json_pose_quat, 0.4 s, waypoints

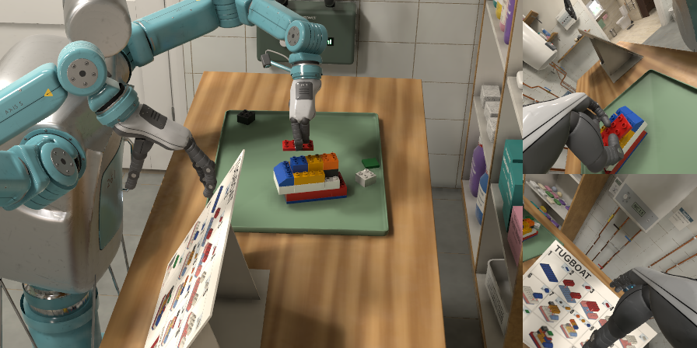R 369 -391 320, 0 0 -100, 100 0 0, 96, tips 15 -12 123, 21 106 124, 4 106 125. L 537 91 105, 0 0 -100, -8 100 0, 8, tips 18 -31 107, 18 -62 108, 7 -45 63. Base. Camera 620 -1457 1036, -9 84 -54, 100 10 -1
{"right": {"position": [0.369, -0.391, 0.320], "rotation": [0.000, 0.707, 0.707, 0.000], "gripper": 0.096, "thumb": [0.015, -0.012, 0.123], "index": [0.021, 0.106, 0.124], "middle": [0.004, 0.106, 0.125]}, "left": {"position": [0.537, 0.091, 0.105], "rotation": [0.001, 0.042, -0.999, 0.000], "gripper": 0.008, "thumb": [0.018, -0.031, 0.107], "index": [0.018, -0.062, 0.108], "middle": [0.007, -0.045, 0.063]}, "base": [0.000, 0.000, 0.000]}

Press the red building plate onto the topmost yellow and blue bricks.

{"right": {"position": [0.370, -0.392, 0.320]}, "left": {"position": [0.555, 0.063, 0.102], "rotation": [0.001, 0.114, -0.994, 0.002], "gripper": 0.000, "thumb": [0.018, -0.033, 0.105], "index": [0.019, -0.058, 0.105]}}
